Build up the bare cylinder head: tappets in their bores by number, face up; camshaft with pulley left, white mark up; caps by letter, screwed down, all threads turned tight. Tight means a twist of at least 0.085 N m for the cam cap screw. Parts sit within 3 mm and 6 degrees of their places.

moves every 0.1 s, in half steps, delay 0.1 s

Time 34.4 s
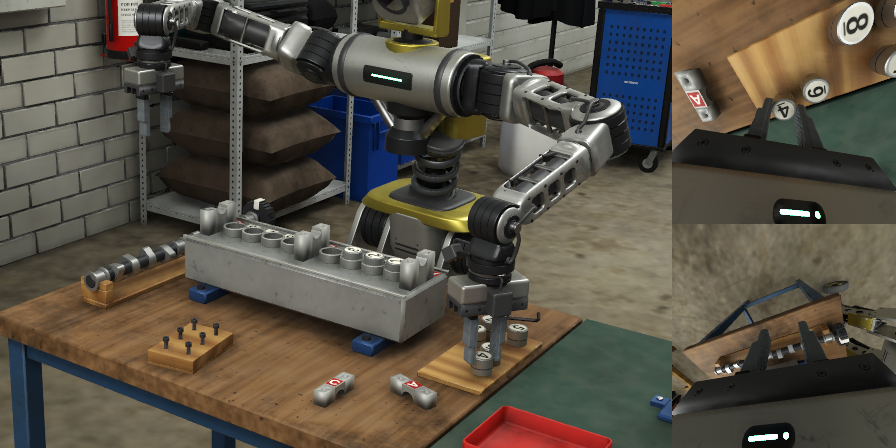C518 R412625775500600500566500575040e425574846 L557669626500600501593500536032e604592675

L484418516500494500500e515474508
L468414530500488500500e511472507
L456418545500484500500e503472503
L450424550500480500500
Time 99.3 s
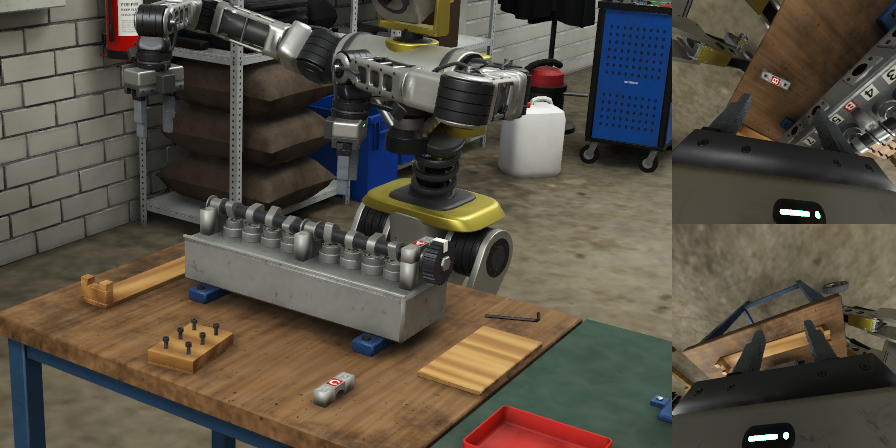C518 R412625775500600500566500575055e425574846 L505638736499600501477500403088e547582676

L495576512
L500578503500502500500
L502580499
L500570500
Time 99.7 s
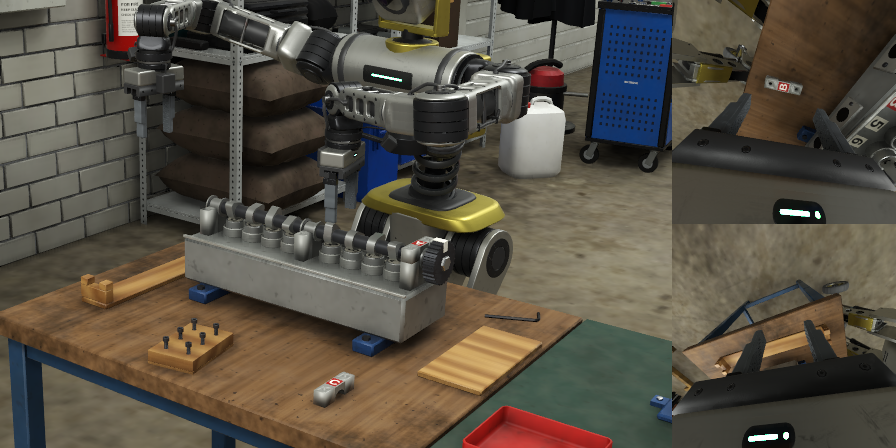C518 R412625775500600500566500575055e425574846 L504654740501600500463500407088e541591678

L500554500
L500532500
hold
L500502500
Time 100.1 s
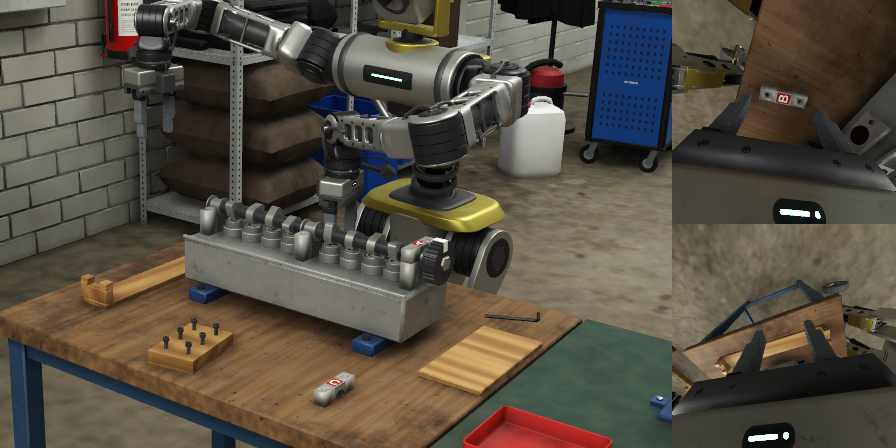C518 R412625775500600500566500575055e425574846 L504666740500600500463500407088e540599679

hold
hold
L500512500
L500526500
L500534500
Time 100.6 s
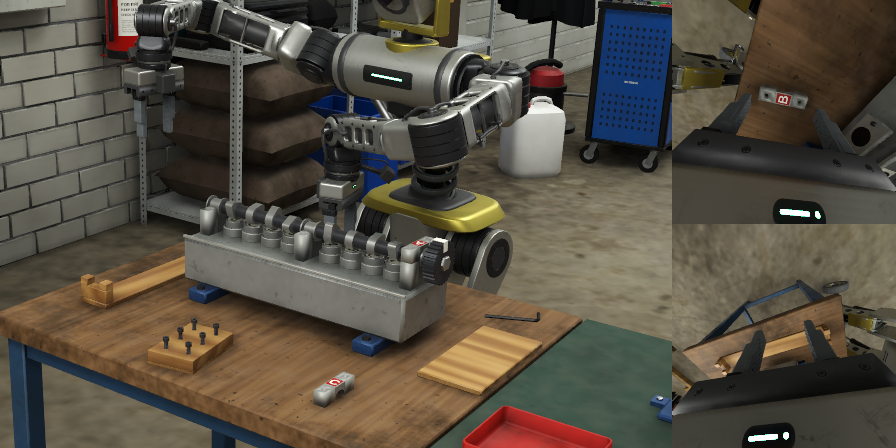C518 R412625775500600500566500575055e425574846 L504667740500600500463500407088e540599679

L500536500500502500500
L500532500
L500524500500500500481
L500514500
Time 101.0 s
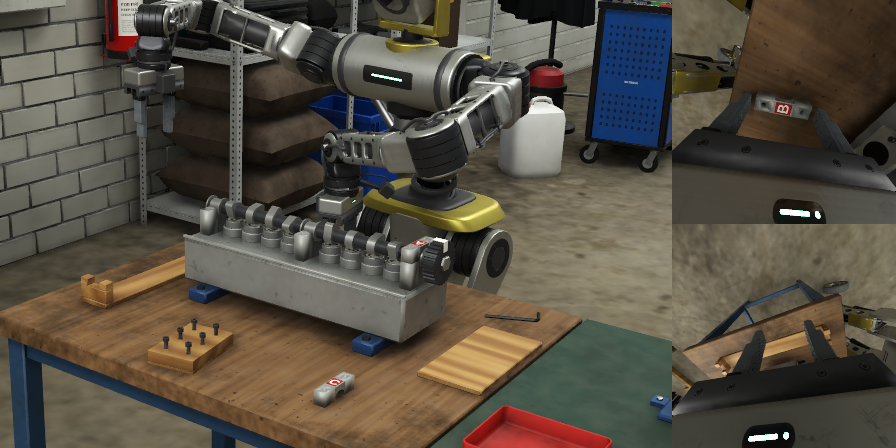C518 R412625775500600500566500575055e425574846 L504675740500600500462500407088e540604680

hold
L500502500
L500500500
L500486500
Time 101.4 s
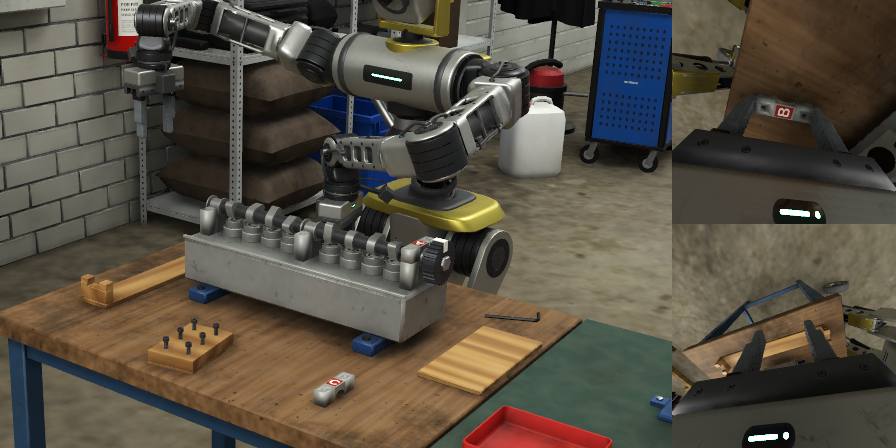C518 R412625775500600500566500575055e425574846 L504676740500600500462500407076e540604680

L500466500500498500504
L499438493500484500500
L496418483500468500500
L494420471500446500500
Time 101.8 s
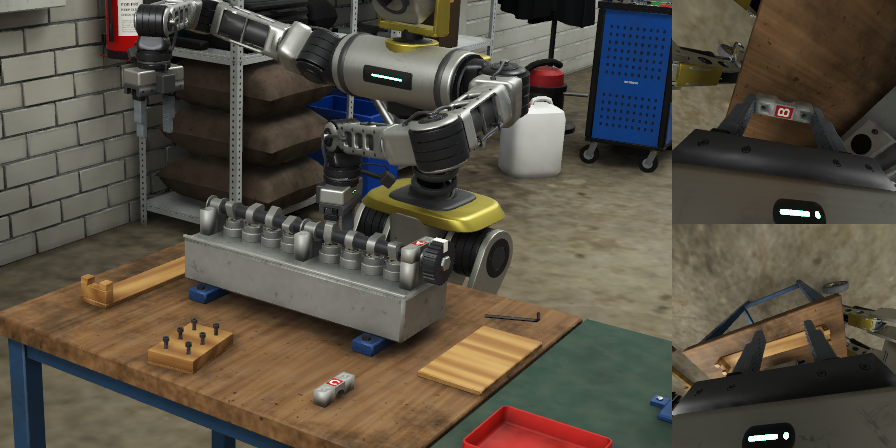C518 R412625775500600500566500575055e425574846 L504667739500600500470500405076e541601679

L492432465500428500500
L491444461500420500500e527466485
L489450459500420500500e526468491
L491452461500420500500e526468491
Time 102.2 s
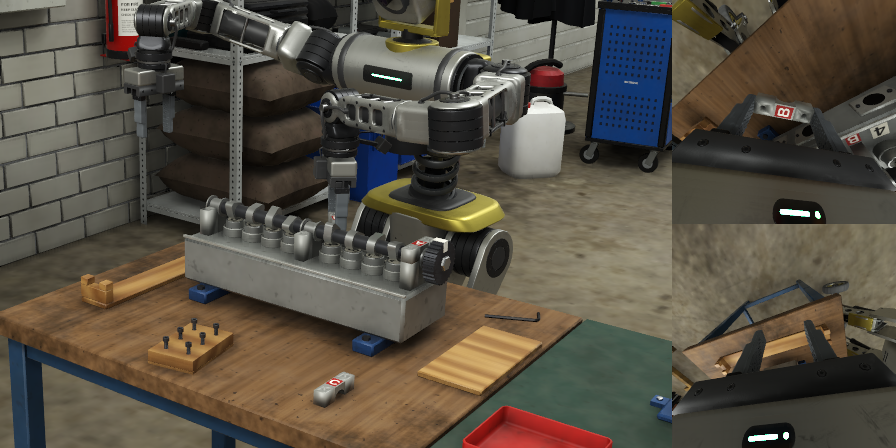C518 R412625775500600500566500575055e425574846 L501651730500600500530500405076e548591675

L491452461500420500500e523474493
L491450461500420500500e522476495
L491450461500420500500e520474496
L491452461500420500500e521468498
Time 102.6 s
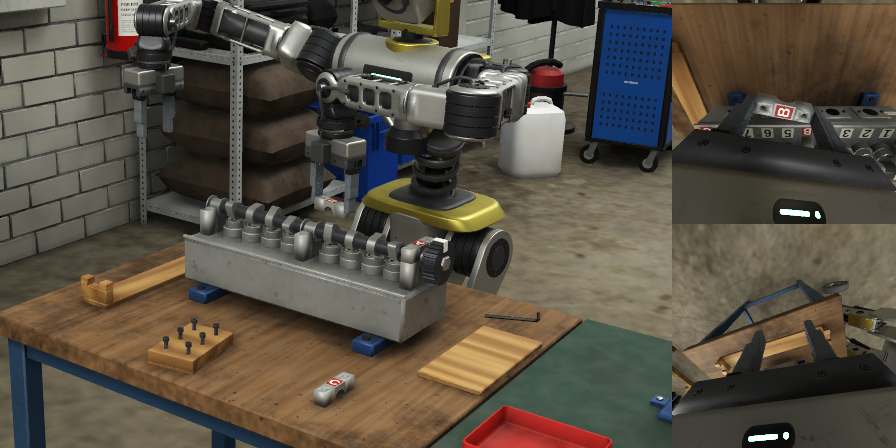C518 R412625775500600500566500575055e425574846 L499640721500600500579500438076e553585673

L491454458499420498500
L490458457500420500500
L488466452500420500500
L488482445500420500500
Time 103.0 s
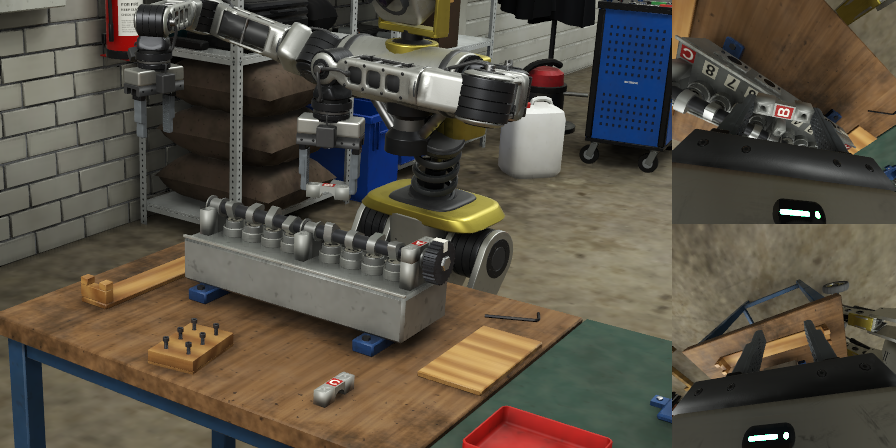C518 R412625775500600500566500575055e425575846 L497632713500600500599500486076e557581673

L487494441500420500500
L485498439500420500500e516492497
L485498439500420500500
L485498439500420500500
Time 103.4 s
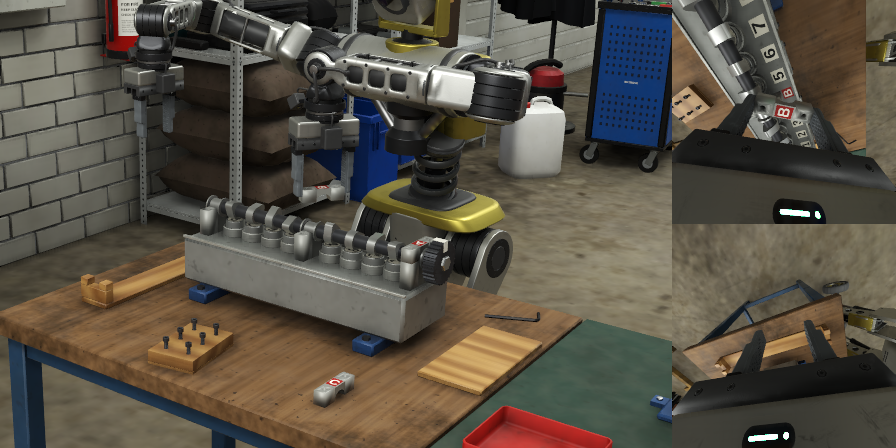C518 R412625775500600500566500575055e425574846 L494630700500600501589500545076e560579672

L487502441500424500500
L490510457499444498500
L495518475497468500500
L498514491498486501500
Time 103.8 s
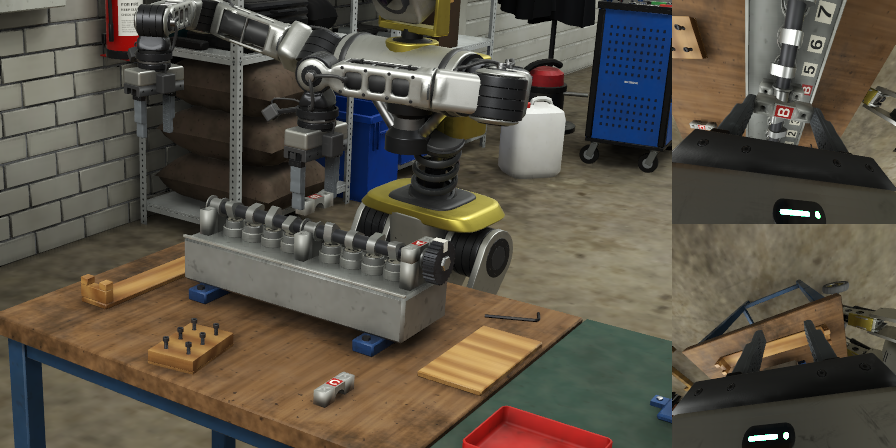C518 R412625775500600500566500575055e425574846 L492632690501600500558499581076e561579672

hold
L500500500
hold
L500502500
L498510501
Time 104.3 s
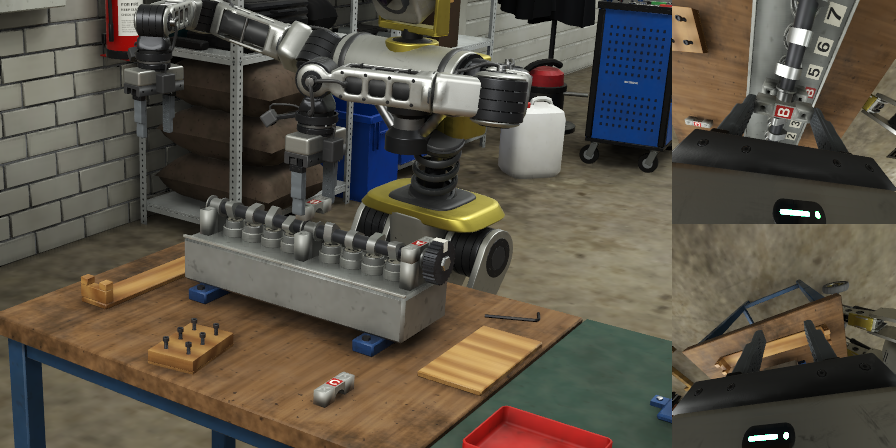C518 R412625775500600500566500575055e425574846 L491633689500600500555500583076e562580672

L500518503500502500500
L500522503
L500522500
L500520500e500502500
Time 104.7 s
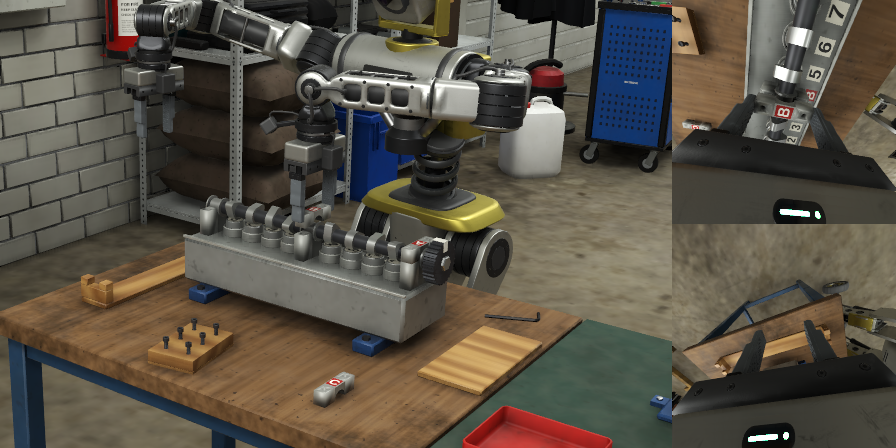C518 R412625775500600500566500575055e425574846 L491638689500600500556500583076e561583672

L500518500
hold
hold
hold
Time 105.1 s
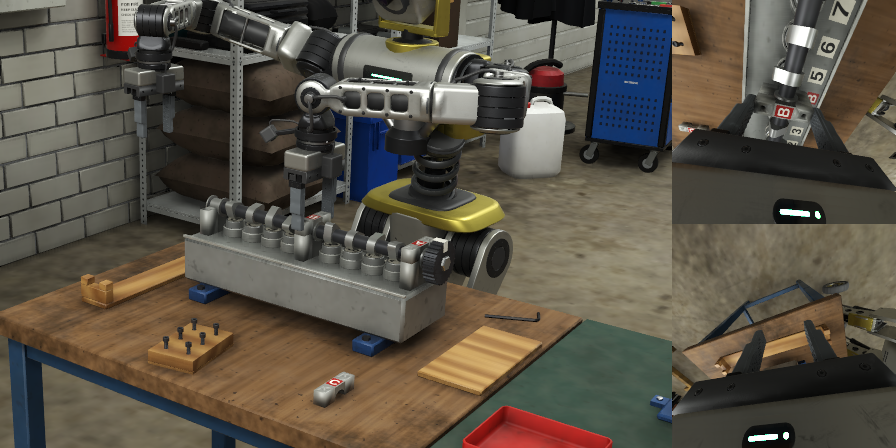C518 R412625775500600500566500575055e425574846 L491640689500600500556500583076e561583672

L500502500500500500510
L500502500500500500508
L500500500
hold
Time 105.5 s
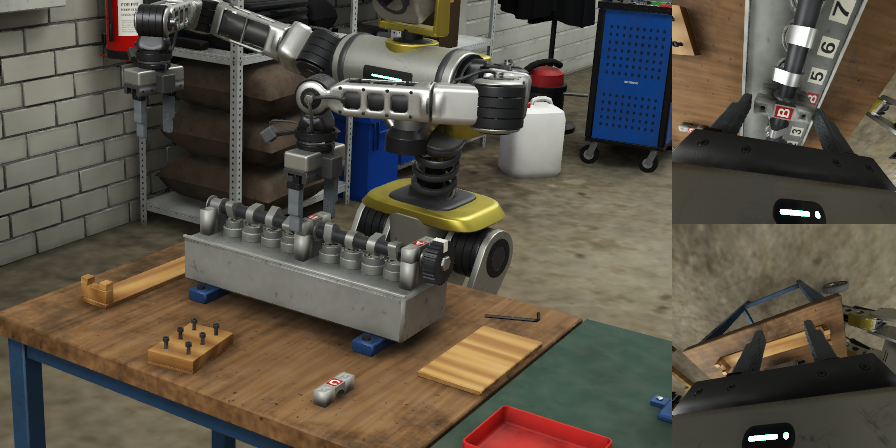C518 R412625775500600500566500575055e425574846 L491640689500600500556500583084e561583672

L500490500
L500476500
L502456490499488498500
L508440475499468498500
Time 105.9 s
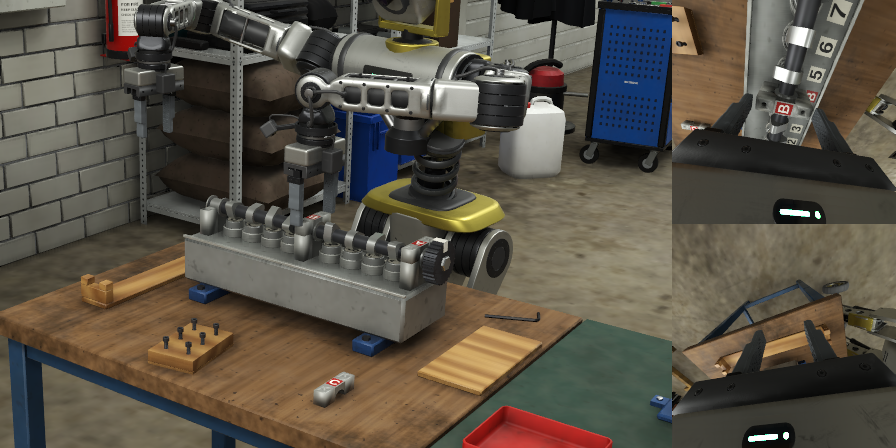C518 R412625775500600500566500575055e425574846 L491637689500600500555500583084e562582672

L511446457497446497504
L515470443497428497500
L517490436495420497500e516488500
L518498435495418497500e516490500
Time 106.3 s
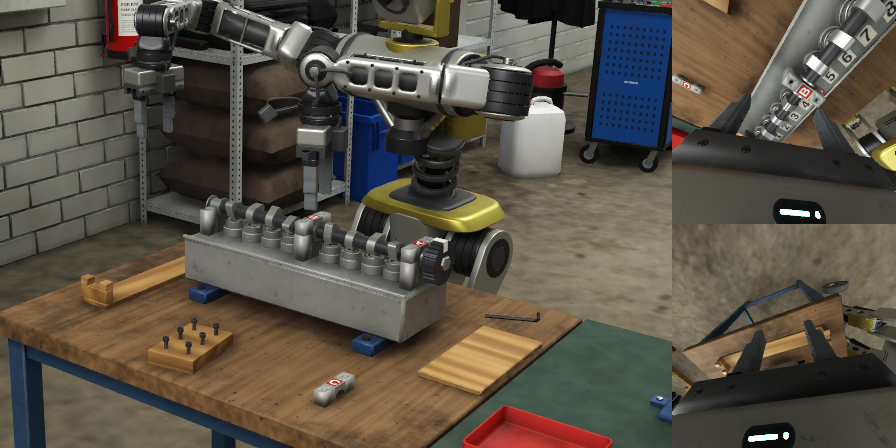C518 R412625775500600500566500575055e425574846 L494627679502600499515501599088e564578672

L518498435493418498500e513494500
L518500435493418498500e510498499
L517500433493418498500e506496500
L516500435492418499500e501494502
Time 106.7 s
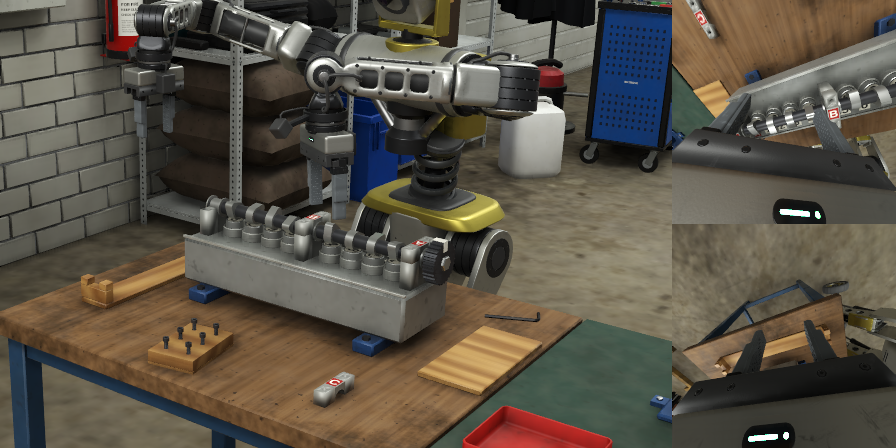C518 R412625775500600500566500575055e425574846 L498627665506600496455506589088e566576672

L517500436490418501500
L517502436490418501500
L518502435490418501500
L517502436489420499500
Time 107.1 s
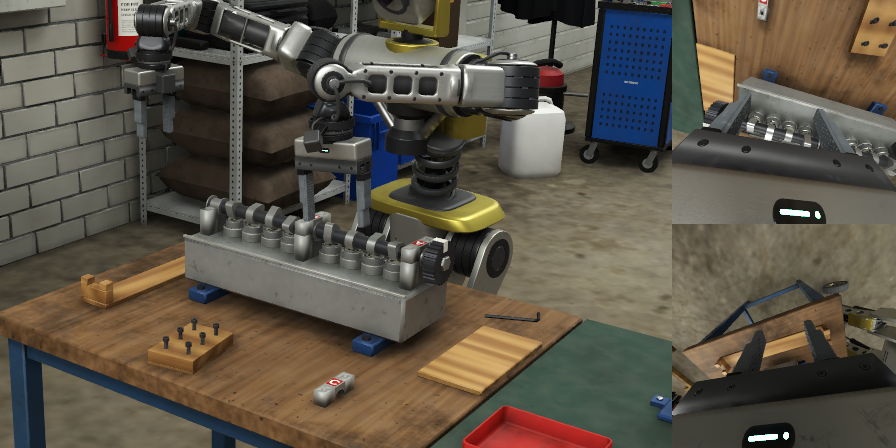C518 R412625775500600500566500575055e425574846 L501627651509599494412510546088e566576672

L517504436487420500500e486498502
L517506436486420502500e483498501
L517504436486418502500e481504503
L517506436487418503500e477506504
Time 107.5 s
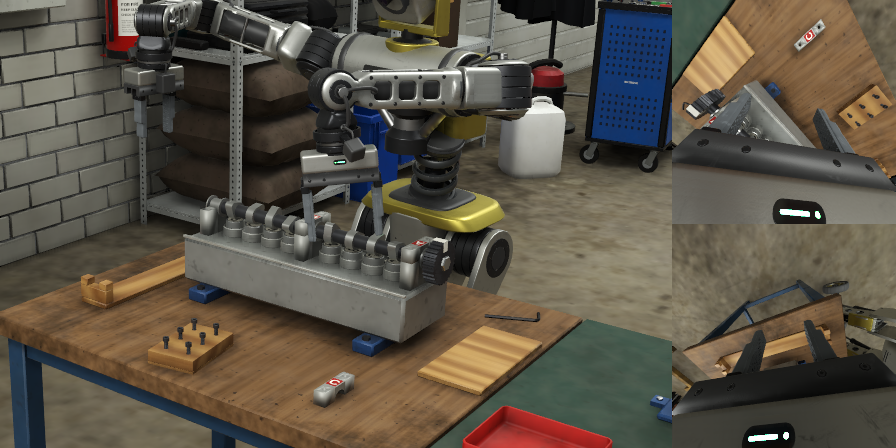C518 R412625775500600500566500575055e425574846 L505628637513599491402512486088e564576672

L517506436485420504500e471504503
L517506433483420504500
L514504442484428503500
L511504454488444502500
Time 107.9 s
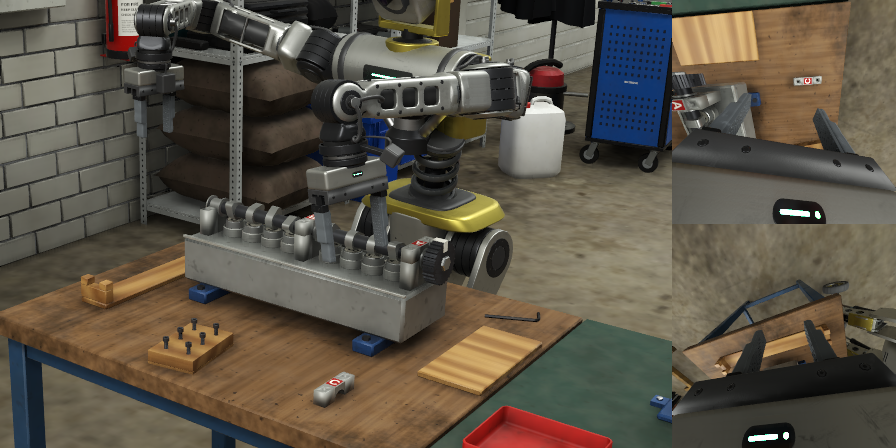C518 R412625775500600500566500575055e425574846 L509629623516598489427504431088e557578673

L508502472491464502500
L502502487496484501500
L502500496
hold
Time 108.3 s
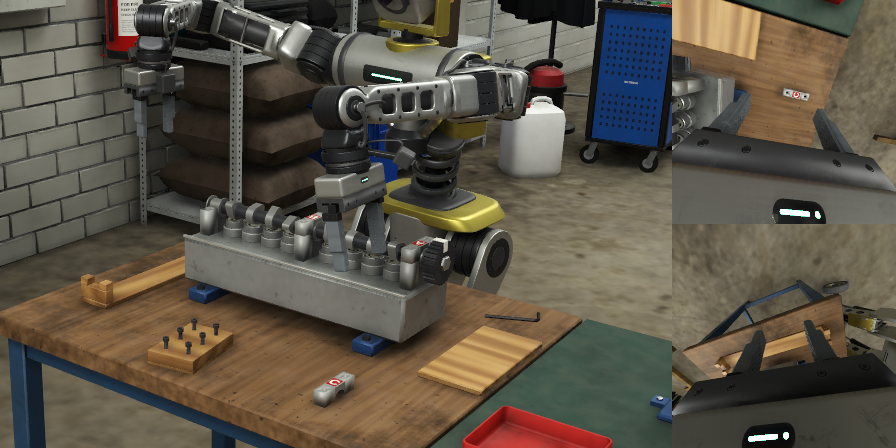C518 R412625775500600500566500575055e425574846 L510630618517598489445500417088e551580675

hold
B504500500
B516500500
B528500499
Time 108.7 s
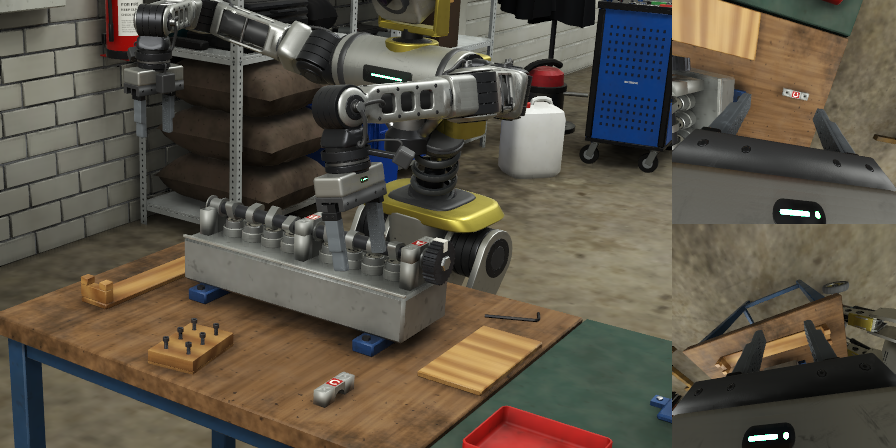C518 R411625774500600500566500575055e425574845 L509629617517598488445500417088e551580675

B531500499
B522500500
hold
hold
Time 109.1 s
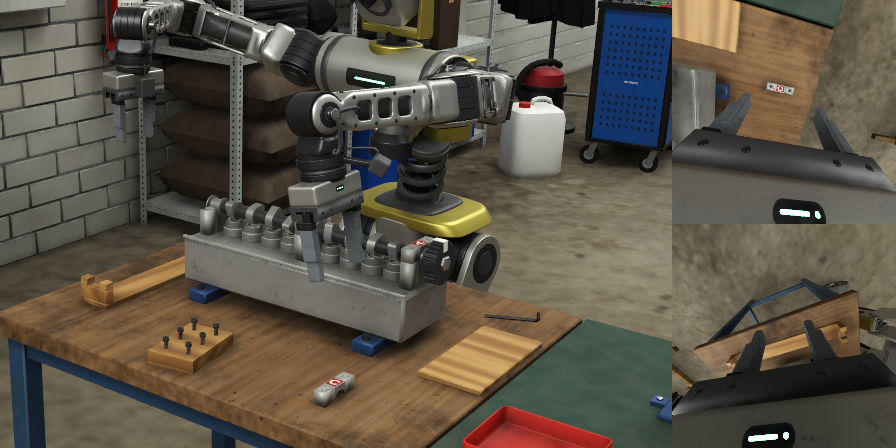C518 R403625766500600500566500575055e417574837 L501630608518598489444501417088e543580666

hold
hold
hold
hold
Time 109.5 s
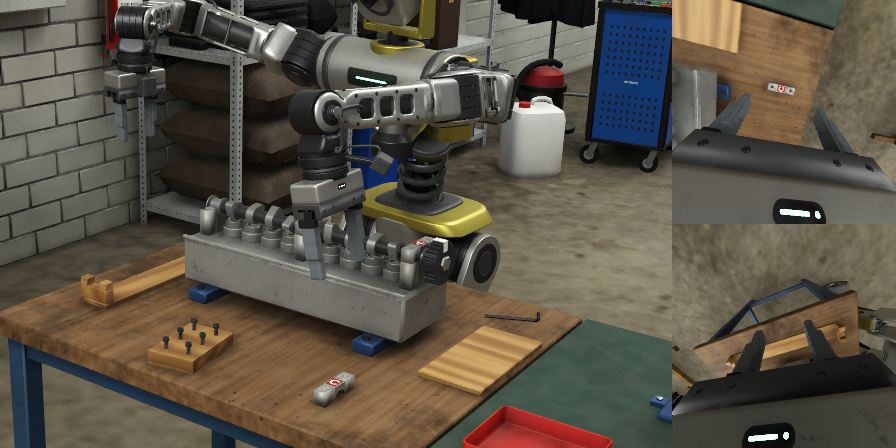C518 R404625766500600500566500575055e418574837 L502630609517598489444500417088e544580666

L500512500
L500530500
L500558500
L500578500
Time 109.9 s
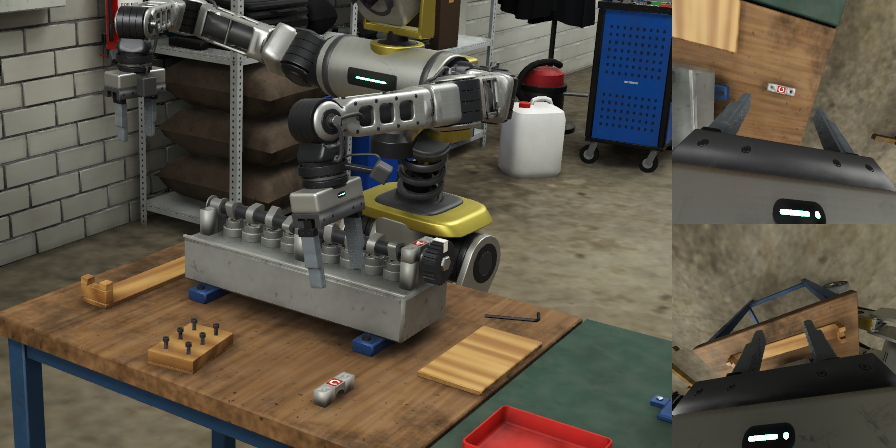C518 R404625767500600500566500575055e418574837 L502636609517598489444500417088e544583666

L500592500
L498594501
L498592501
L498586501
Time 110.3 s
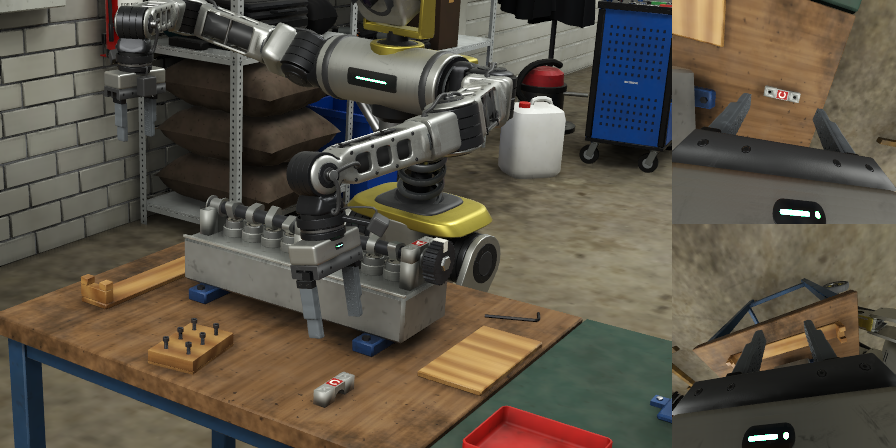C518 R404625766500600500566500575055e418574837 L502654609518598489444500417088e544590665

L500564500
L500540500
L500518500
hold
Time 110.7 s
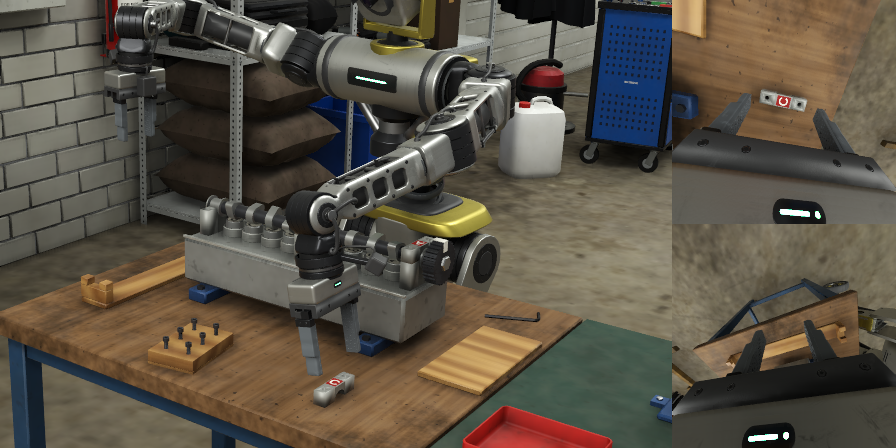C518 R404625767500600500566500575055e418574837 L502666609518598489444500417088e542598666

hold
hold
L500512500
L500526500
L500536500
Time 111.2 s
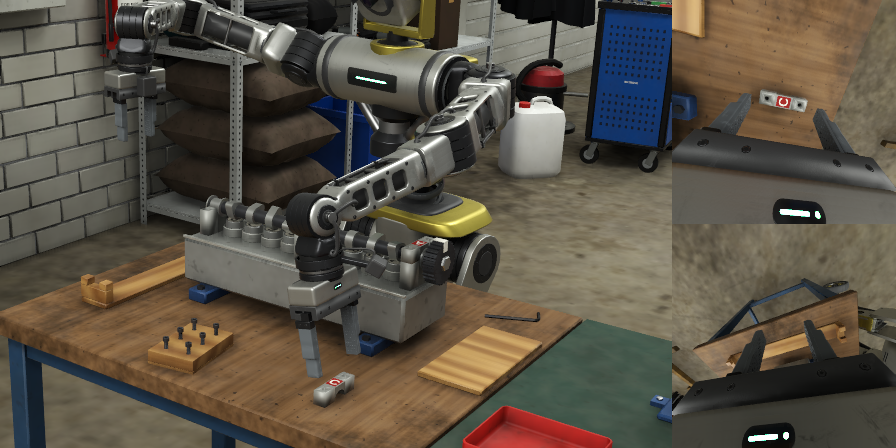C518 R404625767500600500566500575055e418574837 L502668609517598489444500417088e541600666

L500536497498498501500
L502532499
L500524500500500500481
L500514500
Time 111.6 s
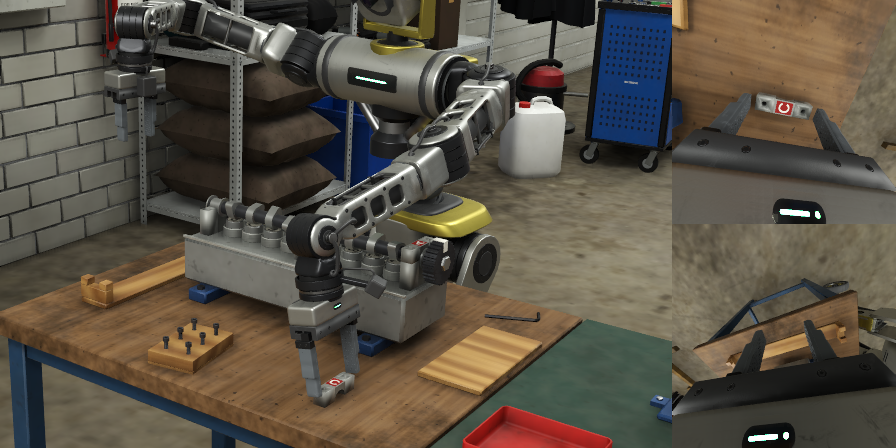C518 R404625767500600500566500575055e418574837 L502675609517598488445500417088e540603668

hold
hold
L500504500
L500490500500500500504
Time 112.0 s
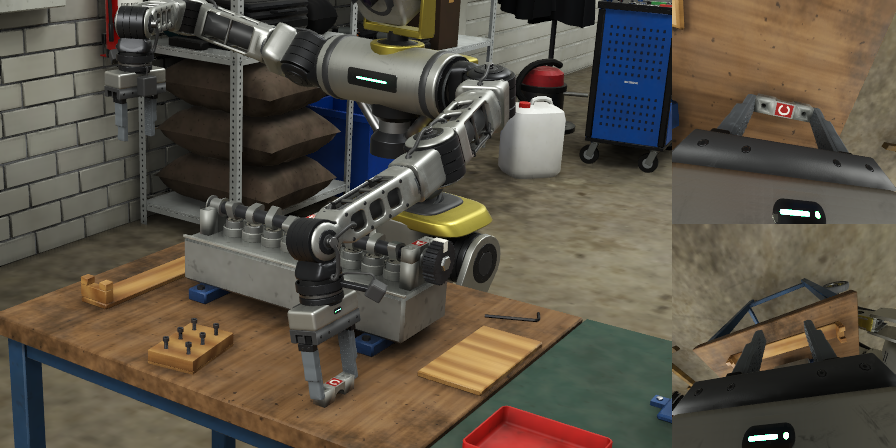C518 R404625767500600500566500575055e418574837 L502675609517598488445500417076e539604668

L497468503500502500500e517468489
L495432512503510500500
L488412529507522499500
L474418553511546501500
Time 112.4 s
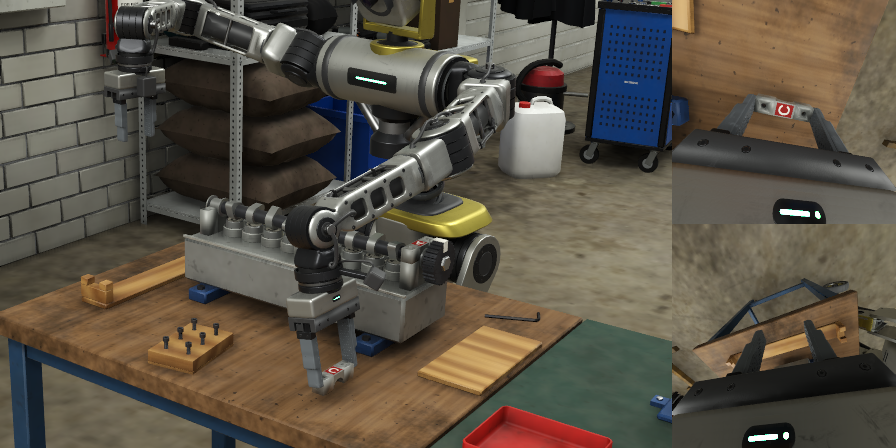C518 R404625767500600500566500575055e418574837 L501666611517598489440501420076e545595665

L461436578514566501500
L455446590517576501500
L454450594517580501500e513470497
L454452594515582503500e508468501
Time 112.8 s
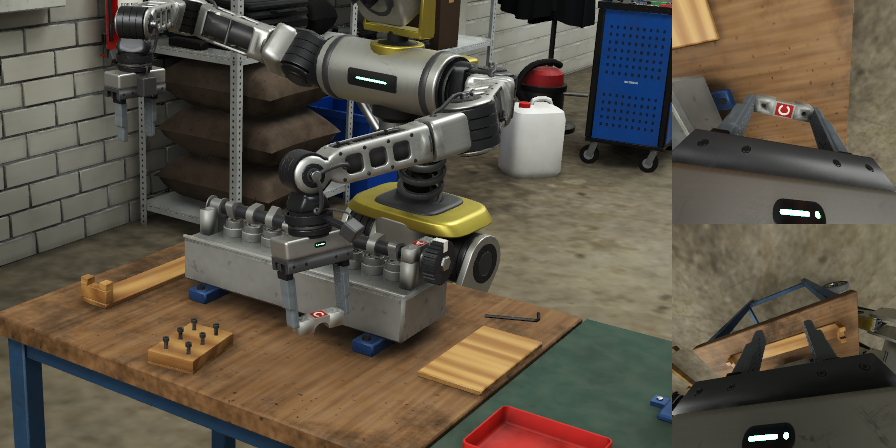C518 R404625767500600500566500575055e418574837 L493652627511599492410507458076e552587663

L452454595514582504500
L452454595512580505500
L451452594511580507500
L452452592509582508500
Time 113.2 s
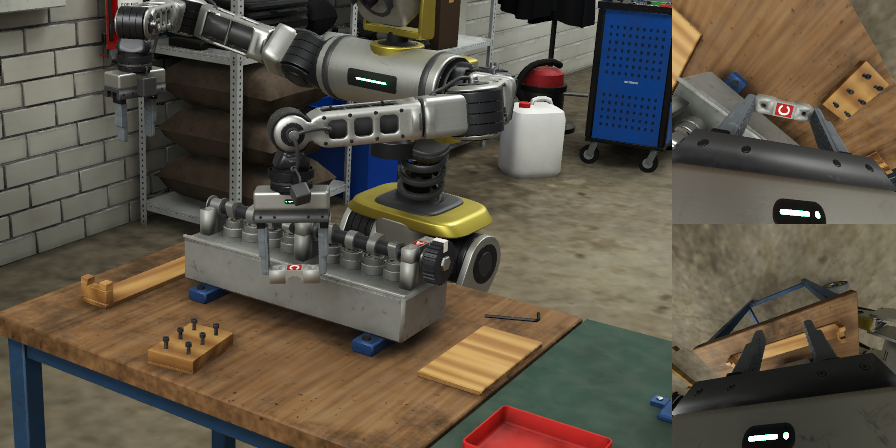C518 R404625767500600500566500575055e418574837 L484643645505600496401506510076e552583663

L454452594508582506500e478480508
L454454594506580508500e472478510
L451460597505580509500e466482513
L450474599503582510500
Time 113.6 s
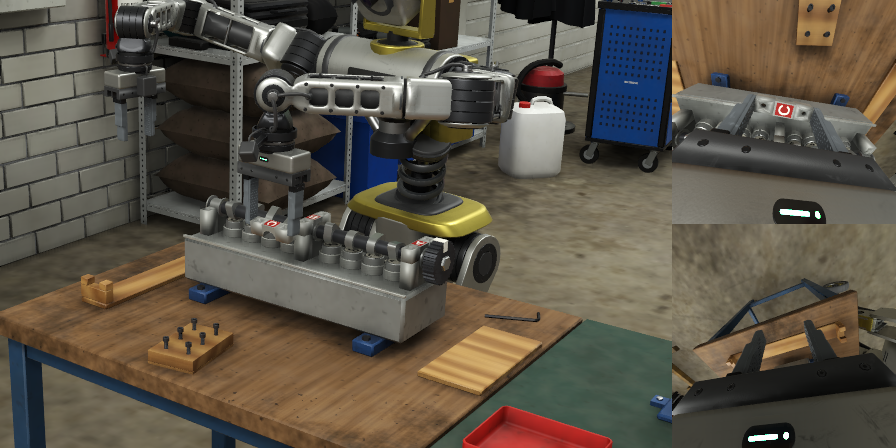C518 R404625766500600500566500575055e417574837 L474633666499600501425499566076e547579665

L449488601502582512500
L449498601500580513500
L449500603500580513500
L449500603499580514500e450504524
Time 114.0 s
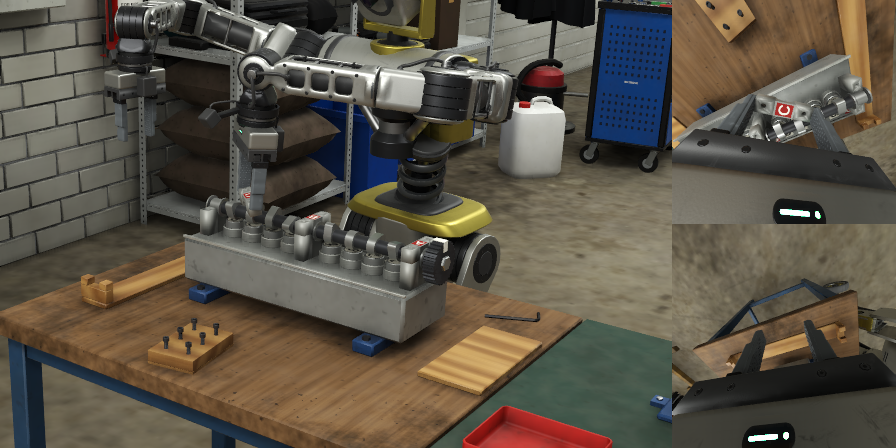C518 R404625767500600500566500575055e418574837 L464629688492600505477493597076e538579668

L449500601497580515500e448502528
L451500597496576517500e449506530
L456504587494568515500e452512530
L471514559496546511500e470510520
